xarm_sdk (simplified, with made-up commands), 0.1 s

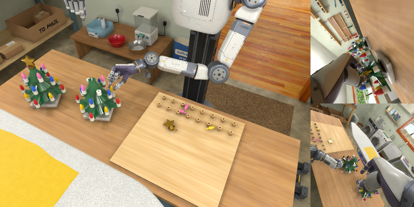R 460 -381 383, 0 0 -100, 83 56 0, 11, tips 15 29 124, 15 66 125, 7 44 75, -10 40 66, -21 39 60. L 537 -228 105, 96 -2 -27, 1 100 -3, 4, tips 15 -33 125, 16 -59 125, 6 -44 72, -10 -40 63, -21 -40 57. Base. Camera 1127 301 843, -59 -31 -74, -46 89 0
right.set_servo_cartesian([460.2, -381.1, 382.9, 179.8, 0.0, 124.4])
right.set_gripper_position(95)
right.move_thumb(15.4, 28.9, 124.0)
right.move_index(15.4, 65.5, 125.4)
right.move_middle(6.5, 43.8, 74.5)
right.move_ring(-9.7, 39.9, 66.0)
right.move_little(-21.4, 38.8, 59.7)
left.set_servo_cartesian([537.3, -228.4, 105.4, -173.4, 74.3, -174.1])
left.set_gripper_position(32)
left.move_thumb(15.4, -32.6, 124.7)
left.move_index(15.7, -58.6, 125.4)
left.move_middle(6.0, -43.9, 71.5)
left.move_ring(-9.6, -40.4, 63.4)
left.move_little(-21.4, -39.6, 57.2)
base.move(0.0, 0.0, 0.0)

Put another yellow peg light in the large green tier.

right.set_servo_cartesian([460.3, -381.0, 383.0, 179.8, 0.0, 124.4])
right.set_gripper_position(97)
right.move_thumb(15.4, 28.7, 124.0)
right.move_index(14.9, 64.9, 125.5)
right.move_middle(6.5, 43.9, 74.7)
right.move_ring(-9.7, 40.0, 65.4)
right.move_little(-20.9, 39.0, 59.1)
left.set_servo_cartesian([536.8, -227.5, 99.3, -175.1, 74.1, -175.7])
left.set_gripper_position(6)
left.move_thumb(16.0, -35.1, 123.5)
left.move_index(15.8, -57.3, 125.3)
left.move_middle(6.0, -43.9, 72.4)
left.move_ring(-9.7, -40.4, 63.5)
left.move_little(-21.3, -38.9, 58.0)
